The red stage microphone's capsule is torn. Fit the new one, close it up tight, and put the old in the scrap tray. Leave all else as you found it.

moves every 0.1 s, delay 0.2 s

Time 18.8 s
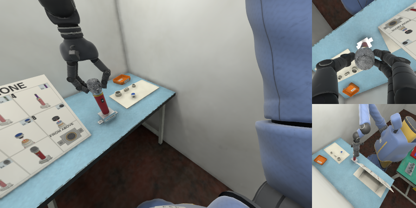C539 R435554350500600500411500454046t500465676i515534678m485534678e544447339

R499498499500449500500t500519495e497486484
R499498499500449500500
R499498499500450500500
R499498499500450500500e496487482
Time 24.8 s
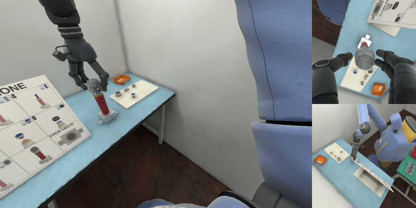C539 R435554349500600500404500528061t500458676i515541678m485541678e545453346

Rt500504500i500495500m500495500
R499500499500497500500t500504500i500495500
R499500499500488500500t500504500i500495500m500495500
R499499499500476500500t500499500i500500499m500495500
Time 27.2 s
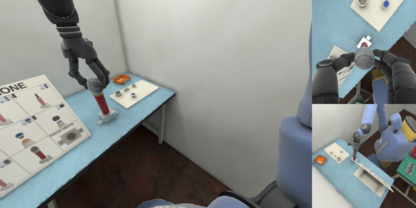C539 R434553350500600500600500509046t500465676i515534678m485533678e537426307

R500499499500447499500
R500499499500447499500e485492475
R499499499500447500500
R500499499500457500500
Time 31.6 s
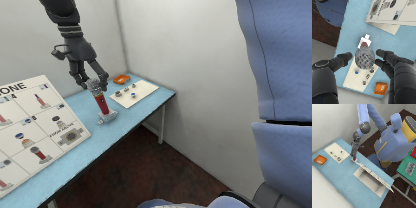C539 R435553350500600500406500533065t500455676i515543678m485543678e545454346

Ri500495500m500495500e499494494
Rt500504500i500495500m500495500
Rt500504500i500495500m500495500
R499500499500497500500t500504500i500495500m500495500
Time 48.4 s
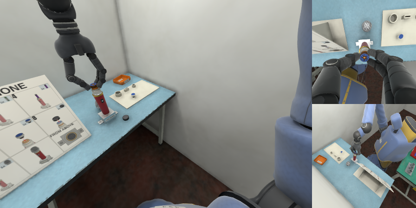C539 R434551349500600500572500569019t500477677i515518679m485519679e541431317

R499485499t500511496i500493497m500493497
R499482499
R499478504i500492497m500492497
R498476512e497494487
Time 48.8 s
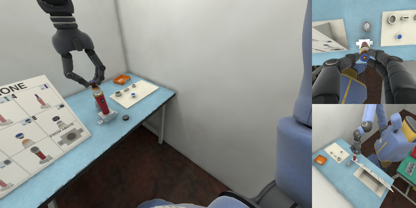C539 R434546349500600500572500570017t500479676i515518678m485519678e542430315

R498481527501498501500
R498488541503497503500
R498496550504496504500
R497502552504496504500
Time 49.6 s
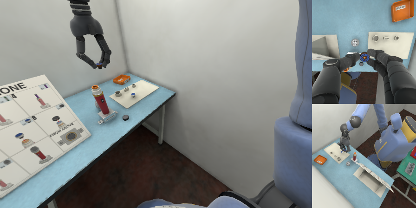C539 R431541383491599505566502576017t500479676i515518678m485518678e539433320

R495523546505496504500
R495524547505496504500
R496525547504495505500e502529536
R497524547504495505500e505531538
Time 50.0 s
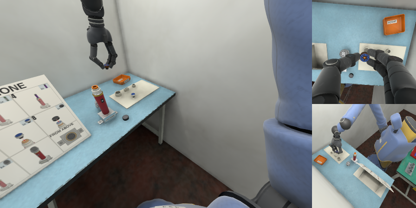C539 R430551404485598510561501579017t500479676i515518678m485518678e537441331

R497524547505496505500
R495524545505496505500e501532533
R495524545504496505500e502537535
R496525547504496504500e499536532
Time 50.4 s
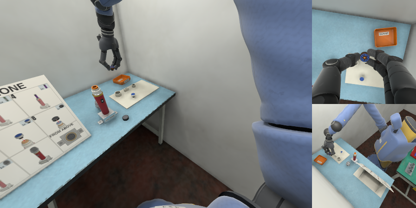C539 R428562424478597513555501584017t500479676i515518678m485518678e537454344

R496525547504497504500
R495524546504497504500
R496523544
R496523539
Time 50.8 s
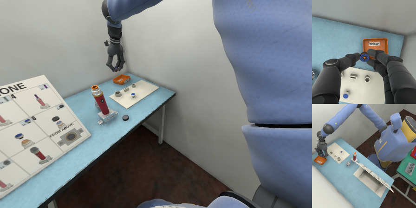C539 R426573444472595515550501586017t500479676i515518678m485518678e535467356

R496526525
R498526511
R500516502
hold
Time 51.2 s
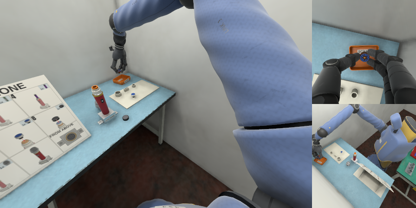C539 R425584456471594516550501587017t500479676i515518678m485518678e530478361

hold
hold
R500510498
R502521496
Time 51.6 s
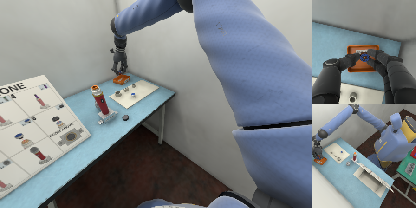C539 R425586456471594517550500587017t500479676i515518678m485518678e530478362

R503523496
R502517496
R502513496
R501510497
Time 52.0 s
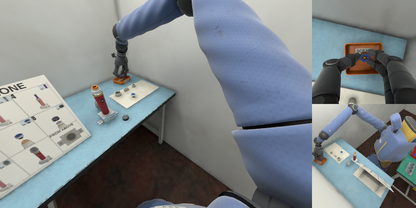C539 R426594455471594517550500587017t500479676i515518678m485518678e531481364

R500505498
hold
hold
hold
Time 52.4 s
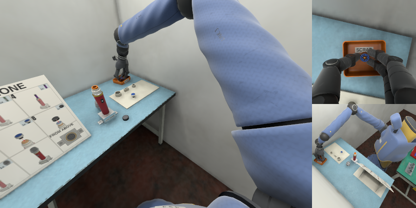C539 R427597455471594517550500587017t500479676i515518678m485518678e532483365

hold
R500499499
hold
R500498499
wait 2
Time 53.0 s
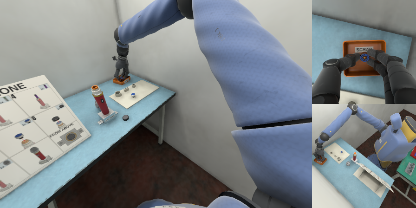C539 R427597455471594517550500587017t500479676i515518678m485518678e532483365

R500499499t500505499i500496499m500496499
Rt500501500i500499500m500499500
Rt500498500i500502500m500502500
R499497499500499500500t500497500i500503500m500503500
R499490499t500496500i500504500m500504500
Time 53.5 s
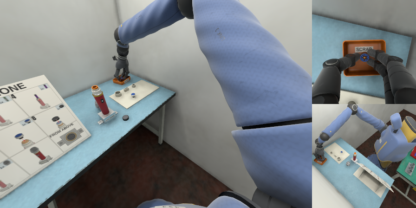C539 R427597455471594517550500587019t500477677i515519678m485519678e532483365

R500480499t500492500i500510500m500509500
R501470495i500510500m500509500
R504467489500501499500
R512472476498503497500t500498500
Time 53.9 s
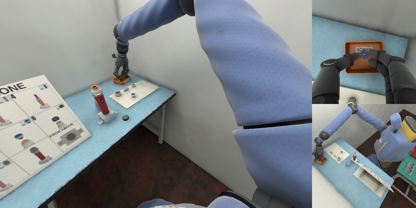C539 R427590454470594516549500587034t500470677i515527678m485527678e533479363

R519481463496506494500
R524491456494507493500
R525497453494508492500e515490495
R526501452493508492500e515495498
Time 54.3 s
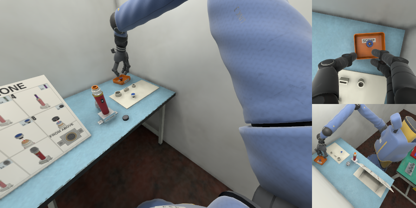C539 R435582441477596514555501583039t500468677i515530678m485530678e539468357

R525501453493507492500
R524501452493507492500
R525501452493507491500
R525501452493507491500
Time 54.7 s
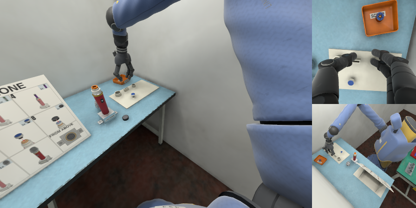C539 R446582421489599508565501576039t500468677i515530678m485530678e546462353

R525501453494507492500
R523503458495505495500
R519507465497502497500
R511513478
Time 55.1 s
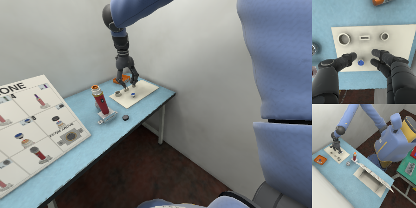C539 R457583402499600501571500570039t500468677i515530678m485530678e553458350

R504517490
R500513497
hold
hold
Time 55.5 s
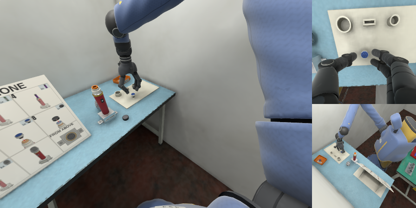C539 R460589396500600500572500570039t500468677i515530678m485530678e555459351

hold
R501507498
R501514497
R501515497
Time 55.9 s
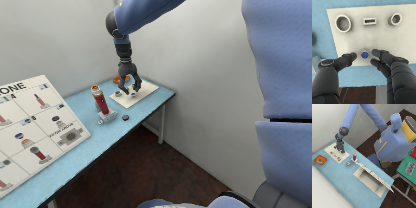C539 R461590396500600500572500570039t500468677i515530678m485530678e555460352

R501510497
R501505497
hold
R499499499
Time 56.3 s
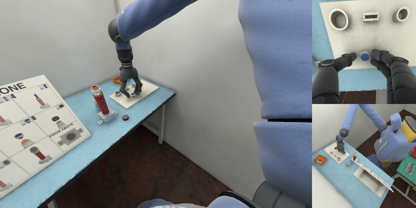C539 R461596395500600500572500570039t500468677i515530678m485530678e555462354

hold
Rt500504500i500495500m500496500
R499499499t500505500m500495500
R499500499t500505500i500495500m500495500
Rt500505500i500495500m500495500
Rt500505500i500495500m500495500
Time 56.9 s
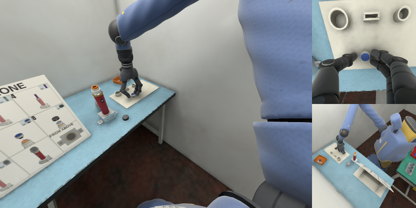C539 R461596395500600500572500570032t500472677i515527678m485527678e555462354

Rt500505500i500495500m500495500
Rt500505500i500495500m500495500
R499498499500499500500t500505500i500495500m500495500
Rt500501500i500499500m500499500
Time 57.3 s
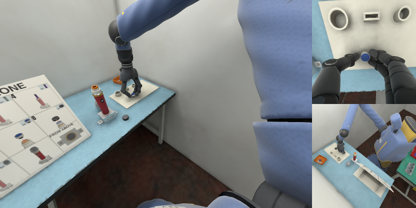C539 R461596395500600500572500570021t500478677i515521678m485521678e555463354

Rt500504498i500497498m500497498
Rt500508496i500494497m500495497
R499493499t500510496i500492497m500493497
R499486499e499493494
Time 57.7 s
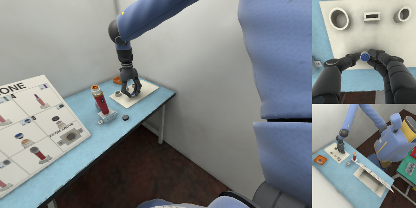C539 R461596395500600500571500570019t500479677i515520678m485520678e555462354

R498476496
R496468493
R492461487
R489456482
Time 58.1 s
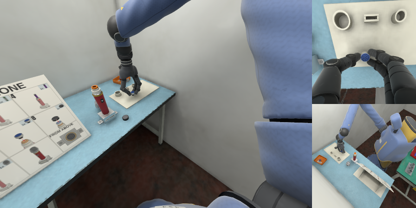C539 R461589394500600500571500570017t500480676i515520678m485519677e556457350

R487452479
R487450478500501500500
R486450477
R486451477e491478475
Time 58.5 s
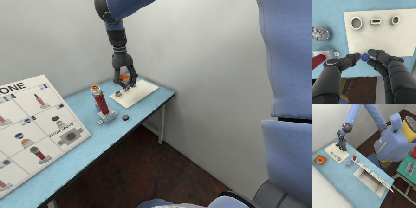C539 R456570387500600500571500570017t500480676i515520678m485519677e556448341

R486451477499501499500
R485452476
R482457472
R479465466
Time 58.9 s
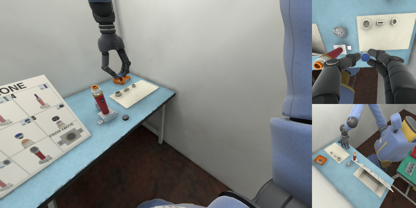C539 R451549377500600500572500569017t500480676i515520678m485519677e553438329

R475479459500501500500
R473491456
R473502457
R476509461
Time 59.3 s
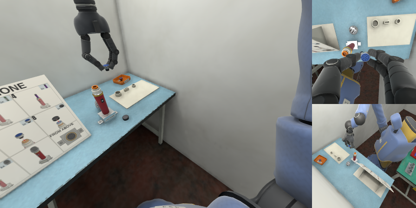C539 R442537362500600501573500569017t500480676i515520678m485519677e548434323

R485518475
R494523490
R498516498
R499506499
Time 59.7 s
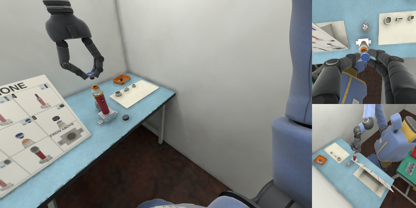C539 R434542349500600501573499569017t500480676i515520678m485519677e544436326

hold
hold
hold
hold
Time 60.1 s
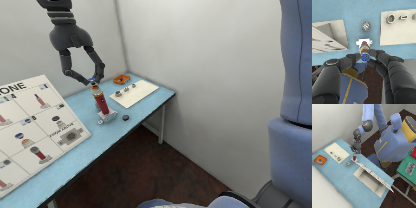C539 R434545349500600500573500569017t500480676i515520678m485519677e544437327

hold
R499499499
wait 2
R499504498
R499509498
R500511499
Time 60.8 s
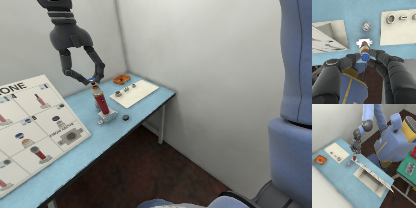C539 R434546349500600500573500569017t500480676i515520678m485519677e544437327

R500509499
R499507499
R499505499e498501502
R499503499
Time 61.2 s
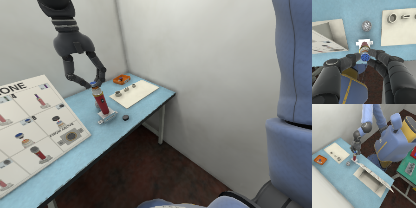C539 R434550349500600500573500569017t500480676i515520678m485519677e543439329

hold
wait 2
Rt500504499i500496499m500497500
Rt500500501i500499500m500499500
Rt500498500i500502500m500502500
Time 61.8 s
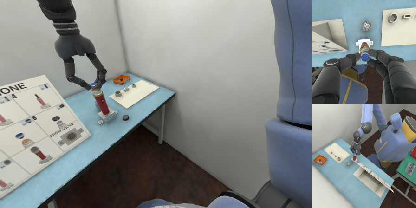C539 R434551349500600500573500568018t500479676i515520678m485520678e543439329

R500500499t500497500i500503500m500503500
R500495498t500497499i500504500m500504500
R499489498t500492500i500508500m500508500
R499485498i500506500m500506500
R501484499m500505500
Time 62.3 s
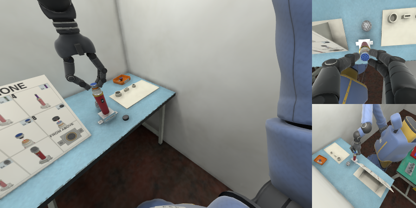C539 R434549349500600500573500569026t500475676i515524678m485524678e544438328

R509483499
R521483498
R536489497
R545499496500501500500
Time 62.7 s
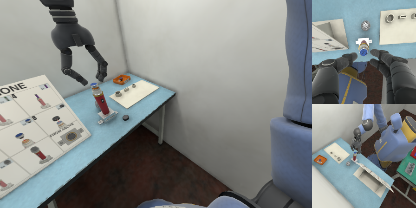C539 R438543349500600500573500568036t500470677i515529678m485529678e549435325

R545514497
R539527498500501499500e532509511
R523537498e515513515
R508538498e502515519
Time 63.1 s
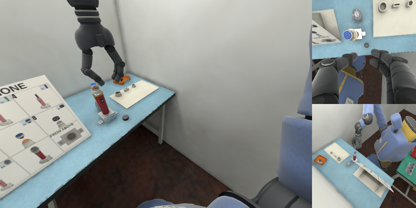C539 R457548348499600500574500568036t500470677i515529678m485529678e566437328

R501525499e498511514
R499508499
hold
hold
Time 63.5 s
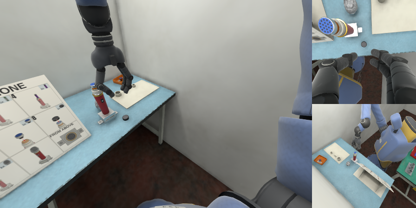C539 R459559348500600500574500567036t500470677i515529678m485529678e567441332

hold
hold
Rt500496501i500503501m500503501
Rt500483505i500518505m500518505
Rt500459506i500540505m500534505
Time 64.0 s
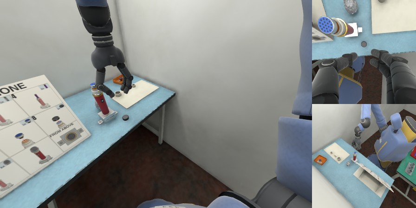C539 R459559348500600500574500567037t500469677i515529678m485529678e567441332

Rt500447501i500548501m500551501
Rt500458496i500544495m500546496
Ri500527494
Rt500488495i500514496
